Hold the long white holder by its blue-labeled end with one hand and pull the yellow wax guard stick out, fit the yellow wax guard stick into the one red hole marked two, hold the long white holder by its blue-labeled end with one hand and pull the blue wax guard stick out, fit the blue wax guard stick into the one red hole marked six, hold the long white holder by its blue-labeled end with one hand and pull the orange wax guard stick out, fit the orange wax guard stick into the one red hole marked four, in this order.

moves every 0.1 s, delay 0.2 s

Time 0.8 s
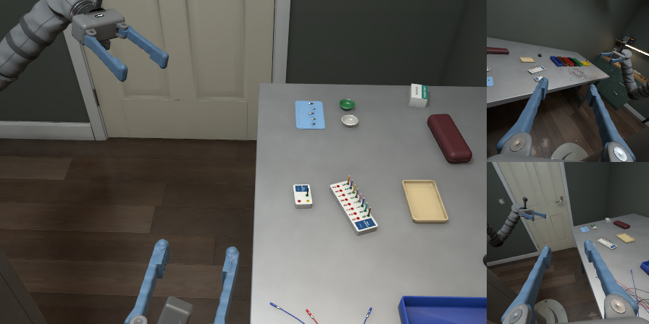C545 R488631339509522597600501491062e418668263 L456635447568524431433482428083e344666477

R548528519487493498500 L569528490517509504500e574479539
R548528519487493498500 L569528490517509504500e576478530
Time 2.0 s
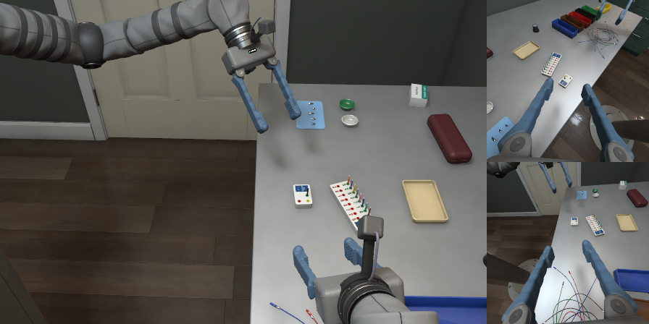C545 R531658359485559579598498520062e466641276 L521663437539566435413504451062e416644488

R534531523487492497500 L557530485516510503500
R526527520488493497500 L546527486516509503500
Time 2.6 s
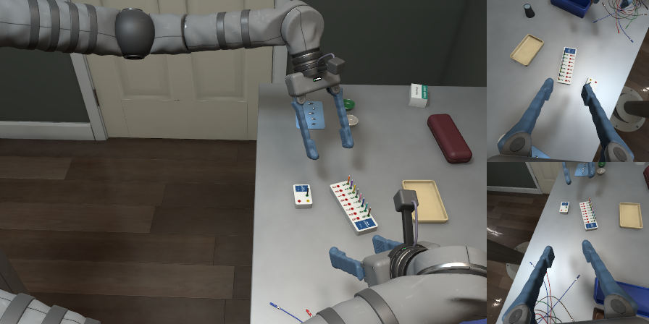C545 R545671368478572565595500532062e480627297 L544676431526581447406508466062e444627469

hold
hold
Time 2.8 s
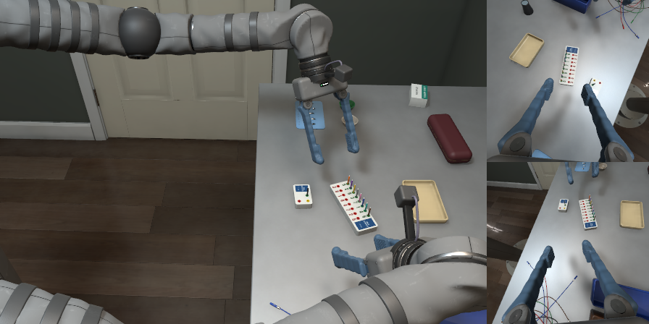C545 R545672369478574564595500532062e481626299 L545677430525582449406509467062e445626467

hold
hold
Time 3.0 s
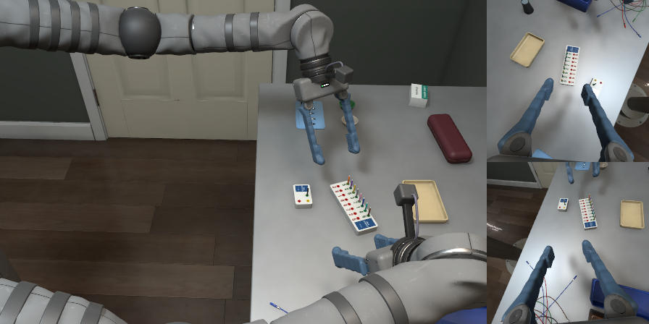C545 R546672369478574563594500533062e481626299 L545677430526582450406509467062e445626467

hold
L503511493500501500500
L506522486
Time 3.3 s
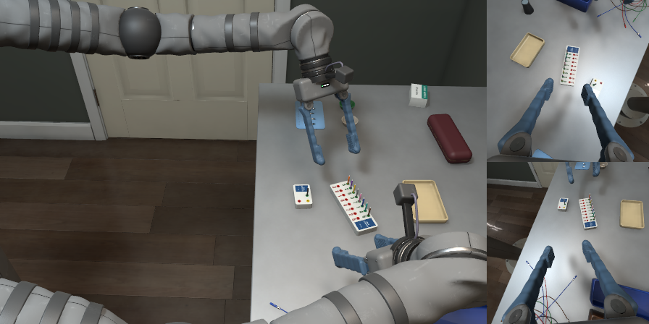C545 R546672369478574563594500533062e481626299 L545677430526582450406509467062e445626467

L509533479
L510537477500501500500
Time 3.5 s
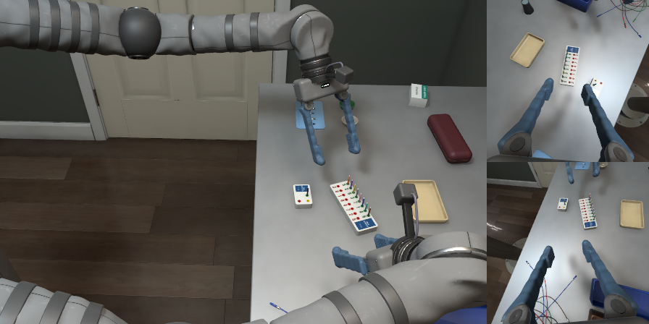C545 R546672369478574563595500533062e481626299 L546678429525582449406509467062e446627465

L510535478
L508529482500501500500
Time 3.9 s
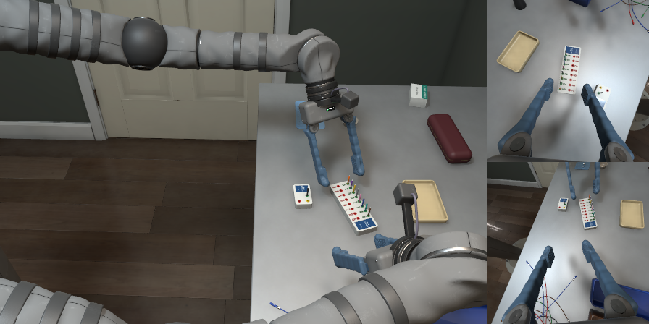C545 R546672369478574563595500533062e481626299 L549689422524582449405508469062e450626454

hold
L500501500501500500460
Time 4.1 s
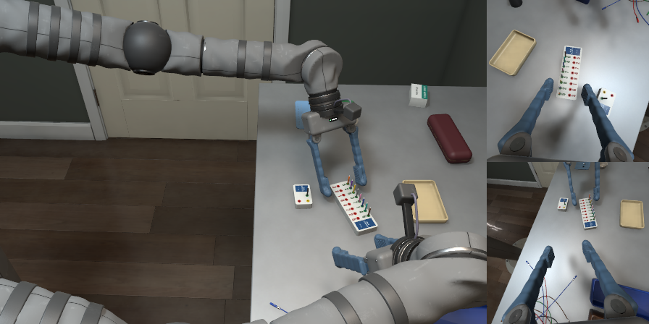C545 R546672369478574563595500533062e481626299 L550692421524582448405508469062e452626451

L500500500501500500460
L500500500500500500460
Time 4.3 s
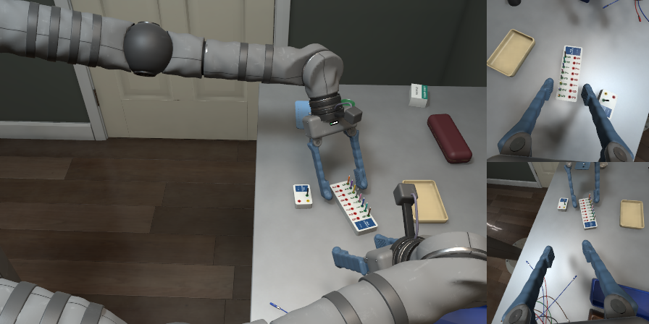C545 R546672369478574563595500533062e481626299 L550693420524582449405508469062e452625451

L500501500500500500500
L500501500500500500460
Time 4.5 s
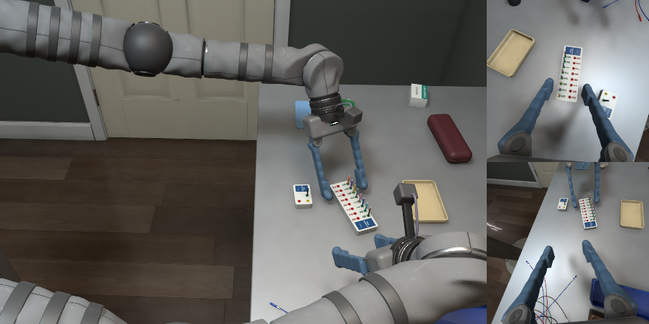C545 R546672369478574563595500533062e481626299 L550693420524583449405509469055e452626451

L500500499500500500490
L500500497500500500490
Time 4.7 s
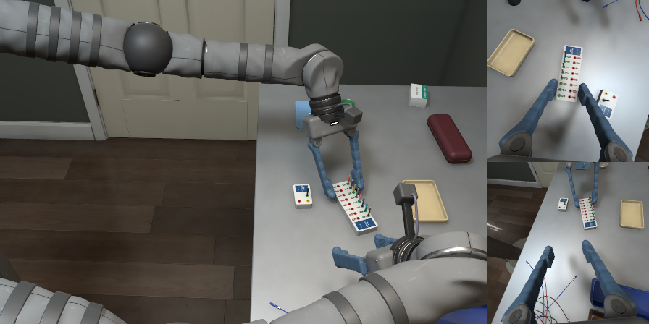C545 R546672369478574563595500533062e481626299 L550693420524582449405509469044e452626451

L501497487500500500490
L502495474
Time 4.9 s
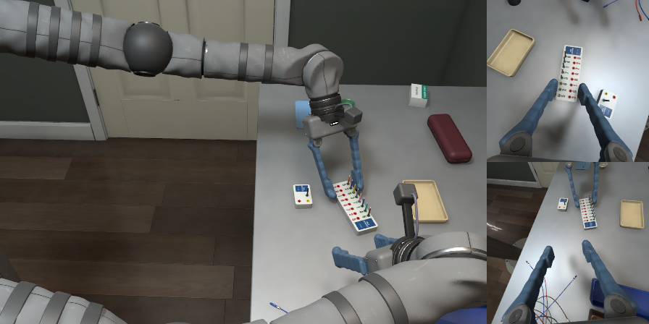C545 R546672369478574563595500533062e481626299 L550693420524582449405509469044e452626451

L498494460e497512491
L492495451
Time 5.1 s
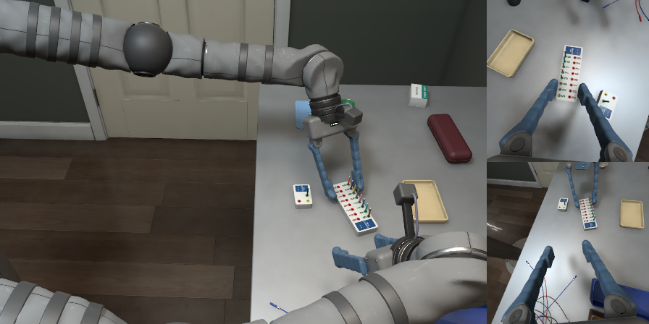C545 R546672369478574563595500533062e481626299 L550692418524582449405509469044e452626450

L481498450
R500502501 L472500453
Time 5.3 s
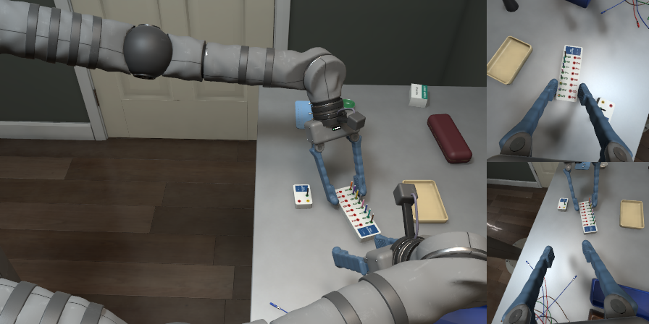C545 R546672369478574563595500533062e481626299 L550692412524583449405509469044e451628449

R499515501 L465502462
R497530503500501500500 L464503470
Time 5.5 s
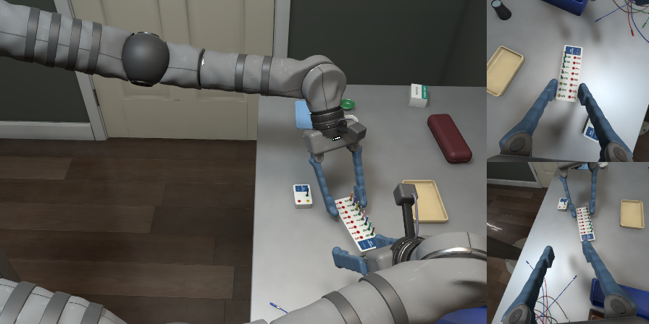C545 R546672369478574563595500533062e481626299 L547691404524583450405509469044e448634450

R495544507 L474504482
R495549512e492522516 L485505490
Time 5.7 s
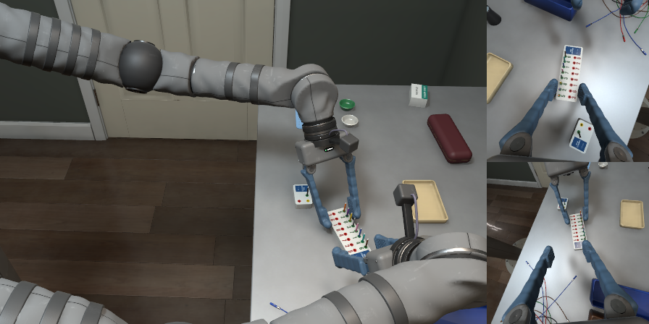C545 R545674369478574563594500533062e481627300 L542692398525583450405509469044e444639453

R494545516500501500500
R494536516500501500500
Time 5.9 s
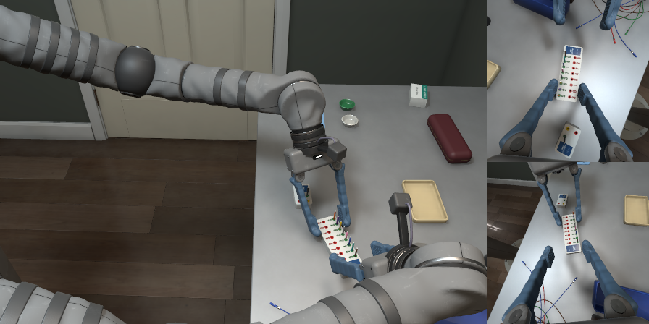C545 R545681370479574563595500532062e480630302 L538692395525583449405509469044e442641455

R496522512
R498512506
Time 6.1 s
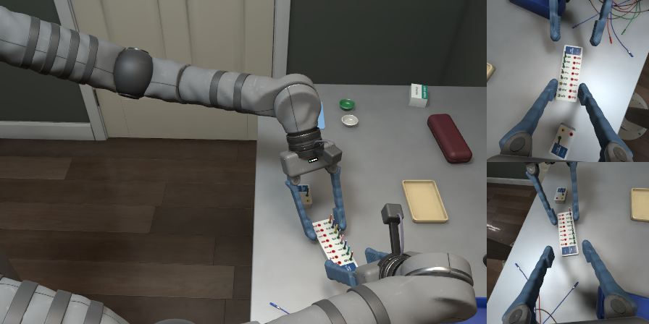C545 R544689373479574564595500532062e479633305 L537693394524582449405509469044e442642455

hold
R500502501500501500460 L500500500500500500518
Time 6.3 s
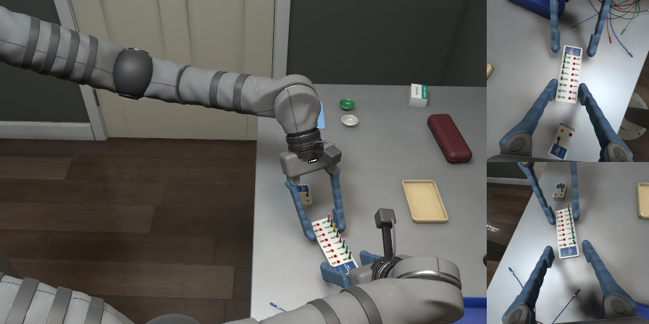C545 R543692375479574564595500531062e478634307 L537693394524582449405509469044e442642455

R500501500500501500460
R500500500500500500460
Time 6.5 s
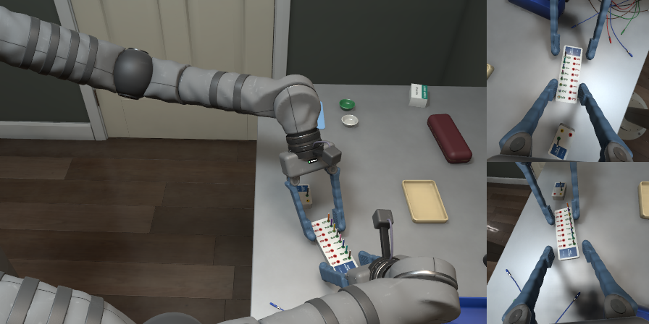C545 R543693375479574564595500531062e478634307 L537693394524582449405509469044e442642455

hold
hold
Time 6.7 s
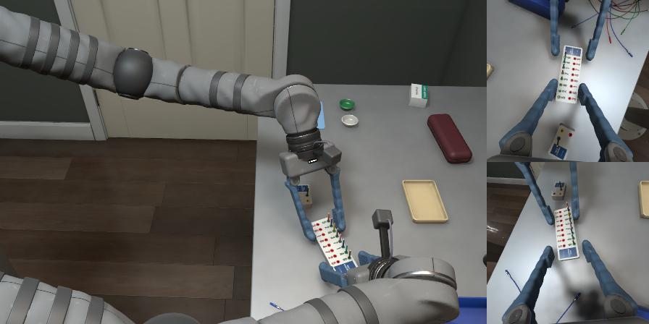C545 R543693375479574564595500531062e478635306 L537693394524582449405509469045e442642455

R500500500500500500460
R500500500500500500490 L500499500
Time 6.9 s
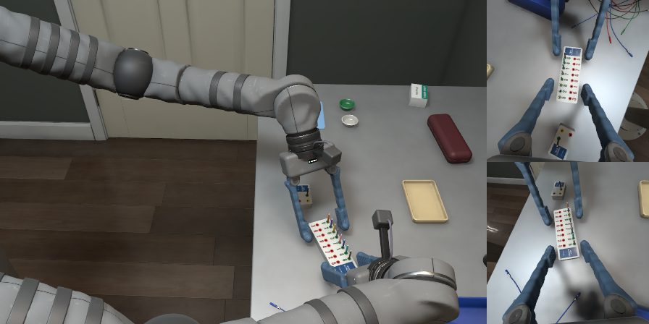C545 R543693375479574564595500531044e478634307 L537693394524582449405509469062e442642454

R499503500500500500490 L500493500
R498506499500500500490 L501487499500500501500
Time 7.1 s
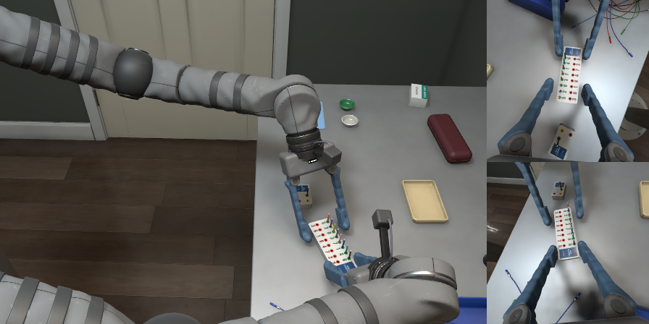C545 R543693375479574564595500531043e478635307 L537693394524582449405509469062e442642455

R498507499 L506486495499500505500
L511488491498500508460
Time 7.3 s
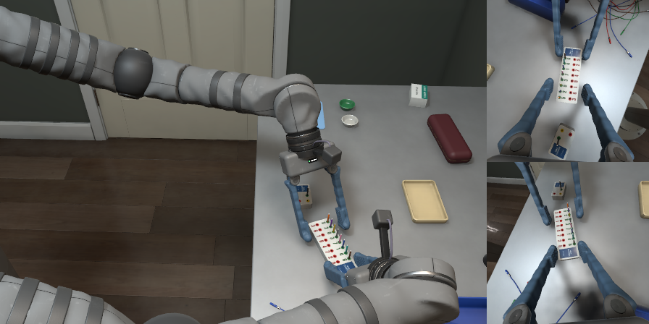C545 R543693375479574564595500531043e478635307 L537691394524582449405509469062e442641455

L514492492497500508460
L513497496498500505460
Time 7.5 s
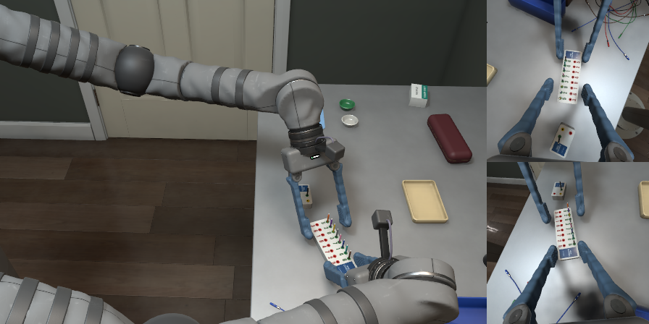C545 R543693375479574564595500531043e478635306 L538689393521583448405505469062e445638453

L509501500
L505503500
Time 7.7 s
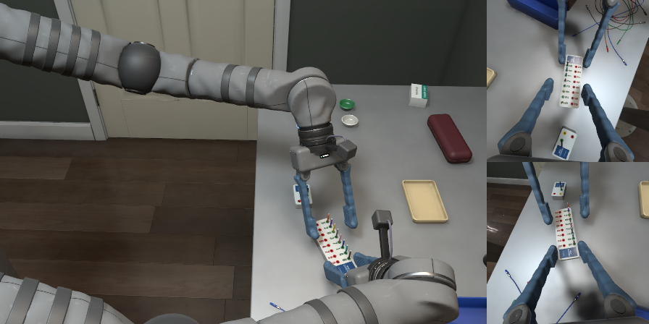C545 R543693375479574564595500531043e478635306 L541688392517583446405500469060e448634449

L503503501501500500467
hold
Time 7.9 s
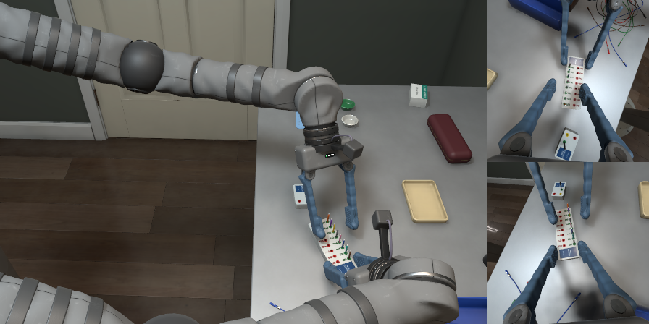C545 R543693375479574564595500531043e478635306 L541689392517583446405500469025e449633447

hold
L500500500500500500500
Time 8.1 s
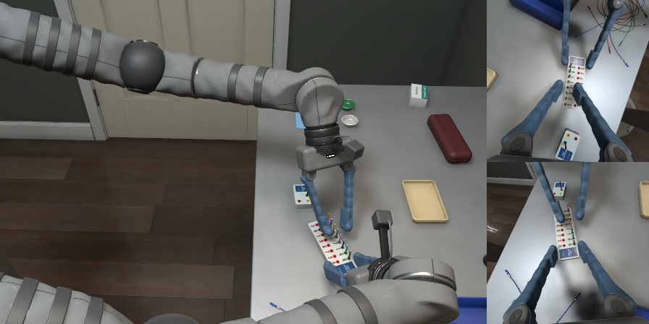C545 R543693375479574564595500531043e478635306 L542689392517583447405500469020e449633447

hold
hold
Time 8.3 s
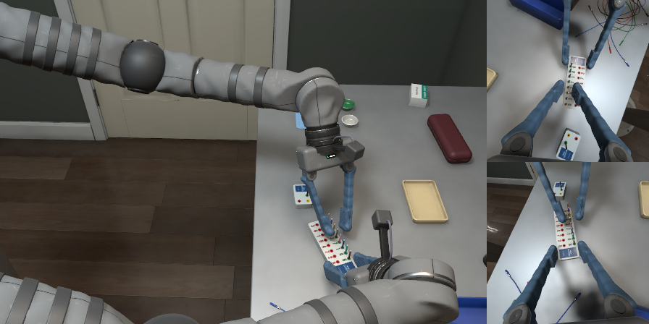C545 R543693375479574564595500531043e478635306 L542689392517583447405500469018e450633447

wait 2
L499500501
L499500502500500500482
L499501503
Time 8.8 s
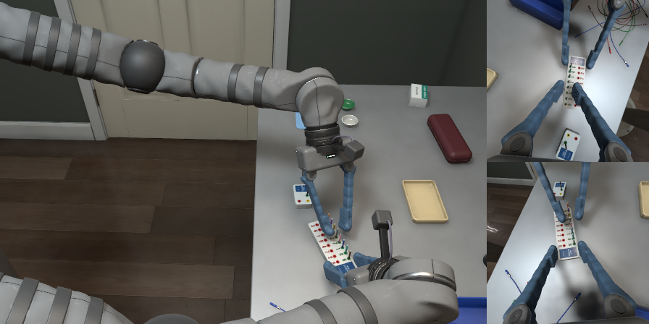C545 R543693375479574564595500531043e478635306 L542689392517583447405500469018e449633447

L499501502
hold
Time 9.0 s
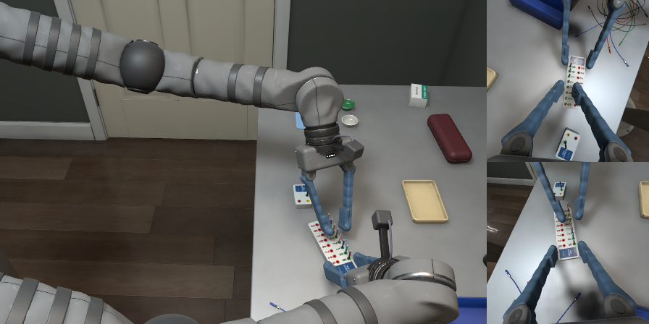C545 R543693375479574564595500531043e478635306 L541689392517583447405500469017e449633448

hold
hold
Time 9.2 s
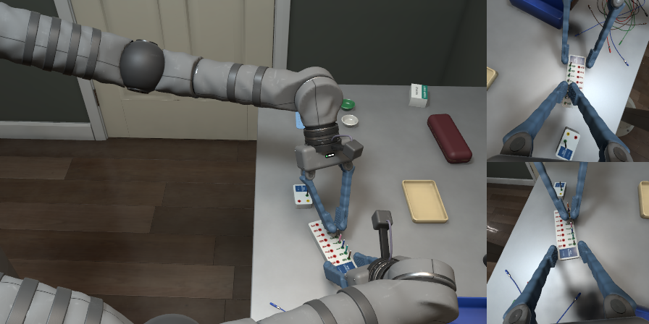C545 R543693375479574564595500531043e478635306 L541689393517583447405500469002e449633448

hold
L500498501
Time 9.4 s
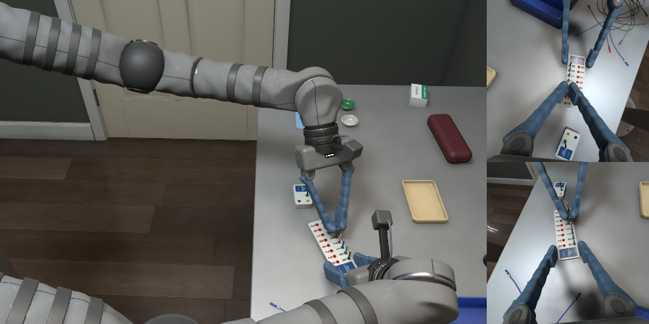C545 R543693375479574564595500531043e478635306 L541689393517583447405500469002e449633448

L500496501
L500494500
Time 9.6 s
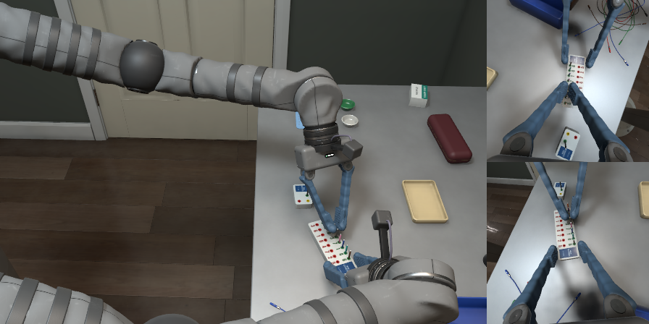C545 R543693375479574564595500531043e478635306 L541689393517583447405500469002e449633448

L501491500
L501489500
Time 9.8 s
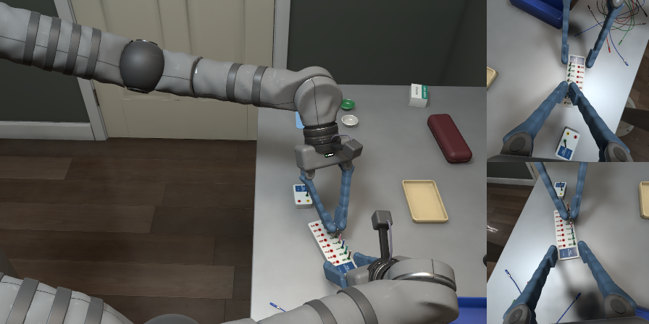C545 R543693375479574564595499531043e478635306 L541688393517583447405500469002e449633448

L501489500e500499501
L500493500
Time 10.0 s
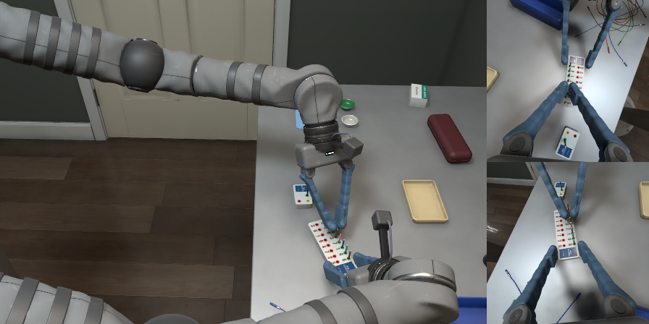C545 R543693375479574564595500531043e478635306 L541687393517583447405500469002e449632449

hold
hold
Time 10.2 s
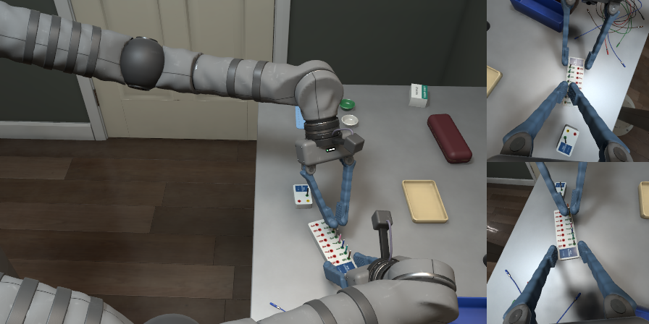C545 R543693375479574564595500531043e478635306 L541685393517583447405500469001e449632449

hold
L497497494
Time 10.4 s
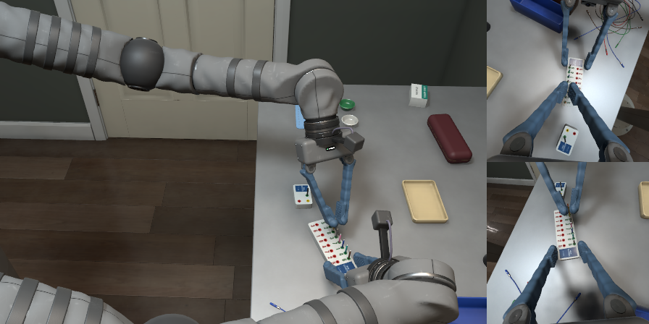C545 R543693375479574564595500531043e478635306 L541685393517583447405500469001e449633449

L495494487
L498494474
L502497463
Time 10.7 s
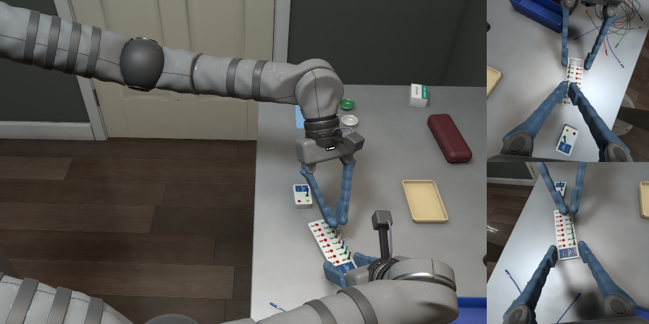C545 R543693375479574564595500531043e478635306 L541684392517583447405500469001e449633449

L502501463
L498504470
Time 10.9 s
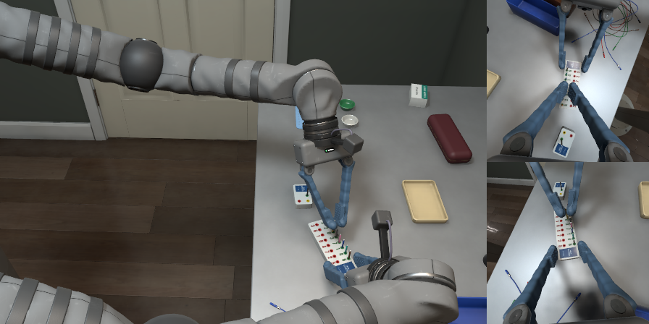C545 R543693375479574564595500531043e478635306 L540683386517583447405500469001e450633446

L497507483
L497509492
